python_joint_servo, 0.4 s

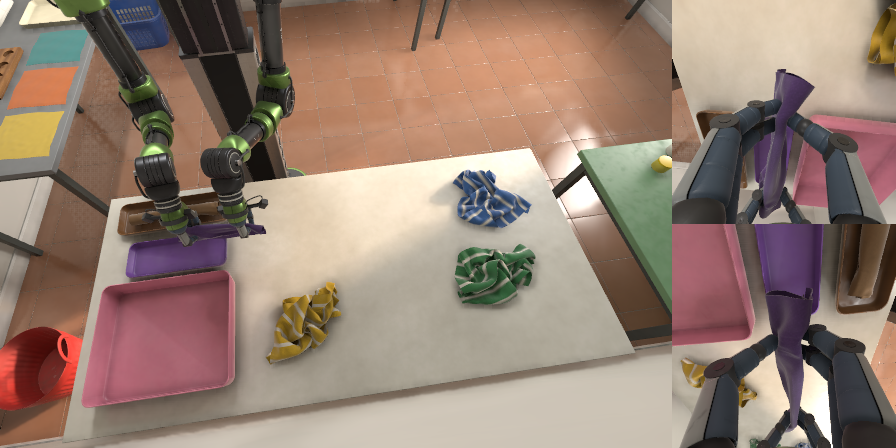R joints -17 6 108 -11 -76 -164, 534 -99 212, -2 0 -100, -100 -1 2, 10, tips 0 -14 144, 12 15 146, -12 12 145. L joints -23 8 104 -14 -78 -158, 533 56 212, -4 0 -100, 100 1 -4, 2, tips 0 8 144, 12 -10 147, -12 -11 146. Torso joints 765. Base. Camera 976 272 1057, -44 5 -90, 14 99 -1
right.servo_j([-0.304, 0.096, 1.881, -0.188, -1.322, -2.858])
right.gripper.move(0.010)
right.move_thumb(0.000, -0.014, 0.144)
right.move_index(0.012, 0.015, 0.146)
right.move_middle(-0.012, 0.012, 0.145)
left.servo_j([-0.399, 0.145, 1.823, -0.247, -1.357, -2.758])
left.gripper.move(0.002)
left.move_thumb(0.000, 0.008, 0.144)
left.move_index(0.012, -0.010, 0.147)
left.move_middle(-0.012, -0.011, 0.146)
torso.move(0.765)
base.move(0.000, 0.000, 0.000)

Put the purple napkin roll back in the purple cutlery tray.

right.servo_j([-0.303, 0.096, 1.882, -0.185, -1.321, -2.862])
right.gripper.move(0.000)
right.move_thumb(0.000, -0.005, 0.140)
right.move_index(0.012, 0.006, 0.143)
right.move_middle(-0.012, 0.007, 0.143)
left.gripper.move(0.000)
left.move_thumb(0.000, -0.001, 0.139)
left.move_index(0.012, -0.001, 0.143)
left.move_middle(-0.012, -0.001, 0.142)
base.move(-0.002, -0.012, 0.002)
